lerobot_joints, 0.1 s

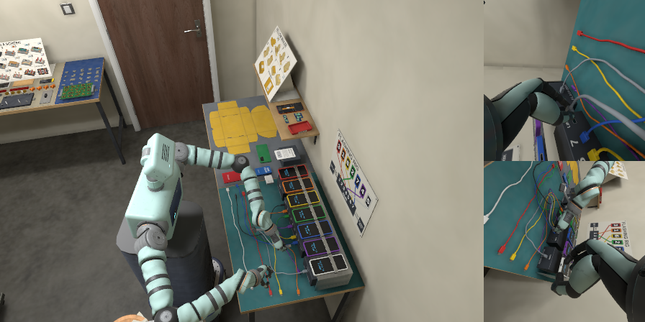R joints 53 81 -48 110 99 -44 -38, 531 -267 224, 56 -11 -82, 20 98 0, 11, tips 15 23 91, 14 56 92, 6 37 63. L joints 80 25 -88 77 46 -47 31, 591 -35 86, 52 22 -83, -39 92 1, 2, tips 11 -29 105, 13 -50 105, 6 -38 52. Torso joints 281. Base. Camera 523 -867 1635, -9 66 -75, 99 10 -3
{"right_j1.pos": 52.7, "right_j2.pos": 80.6, "right_j3.pos": -48.4, "right_j4.pos": 110.3, "right_j5.pos": 98.9, "right_j6.pos": -44.1, "right_j7.pos": -37.9, "right_grip.pos": 13, "right_thumb_x.pos": 14.6, "right_thumb_y.pos": 23.0, "right_thumb_z.pos": 90.9, "right_index_x.pos": 14.5, "right_index_y.pos": 55.7, "right_index_z.pos": 91.6, "right_middle_x.pos": 5.5, "right_middle_y.pos": 36.8, "right_middle_z.pos": 62.6, "left_j1.pos": 79.9, "left_j2.pos": 25.0, "left_j3.pos": -87.7, "left_j4.pos": 77.1, "left_j5.pos": 46.5, "left_j6.pos": -46.8, "left_j7.pos": 31.4, "left_grip.pos": 3, "left_thumb_x.pos": 11.0, "left_thumb_y.pos": -29.3, "left_thumb_z.pos": 104.5, "left_index_x.pos": 13.1, "left_index_y.pos": -49.7, "left_index_z.pos": 105.4, "left_middle_x.pos": 5.7, "left_middle_y.pos": -38.1, "left_middle_z.pos": 52.5, "t1.pos": 281.4, "forward.pos": 0.0, "left.pos": 0.0, "turn_left.pos": 0.0}

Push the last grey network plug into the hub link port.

{"right_j1.pos": 52.7, "right_j2.pos": 80.7, "right_j3.pos": -48.3, "right_j4.pos": 110.3, "right_j5.pos": 98.9, "right_j6.pos": -44.0, "right_j7.pos": -37.9, "right_grip.pos": 13, "right_thumb_x.pos": 14.5, "right_thumb_y.pos": 23.1, "right_thumb_z.pos": 90.9, "right_index_x.pos": 14.2, "right_index_y.pos": 54.9, "right_index_z.pos": 91.4, "right_middle_x.pos": 5.5, "right_middle_y.pos": 36.9, "right_middle_z.pos": 62.7, "left_j1.pos": 79.7, "left_j2.pos": 21.8, "left_j3.pos": -90.0, "left_j4.pos": 66.8, "left_j5.pos": 46.8, "left_j6.pos": -34.8, "left_j7.pos": 21.2, "left_grip.pos": 0, "left_thumb_x.pos": 15.1, "left_thumb_y.pos": -50.6, "left_thumb_z.pos": 96.4, "left_index_x.pos": 17.3, "left_index_y.pos": -29.2, "left_index_z.pos": 96.6, "left_middle_x.pos": 5.6, "left_middle_y.pos": -38.2, "left_middle_z.pos": 52.5, "t1.pos": 281.3, "forward.pos": 0.0, "left.pos": 0.0, "turn_left.pos": 0.0}
